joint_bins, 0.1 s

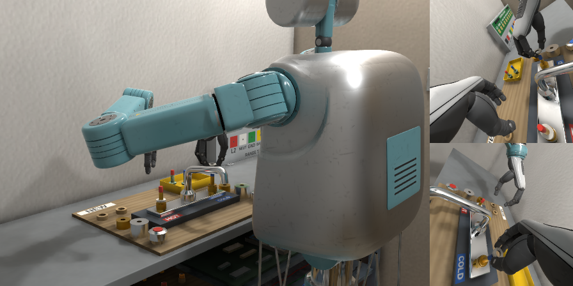R joints 101 38 -110 119 57 -46 51, 439 -62 133, -1 0 -100, 70 71 -1, 18, tips 15 30 124, 23 63 126, 6 64 125. L joints 73 45 -70 107 68 -62 13, 505 129 153, 1 0 -100, -69 72 -1, 45, tips 15 -17 124, 24 -76 126, 6 -77 126. Torso joints 355. Base. Camera -545 1053 546, 64 -73 -23, -75 -66 0

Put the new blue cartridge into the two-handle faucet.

128 128 128 128 128 128 128 8 128 128 128 128 128 128 128 128 128 124 141 131 129 137 132 116 118 128 128 128 128 128 128 128 128 128 128 128 128 128
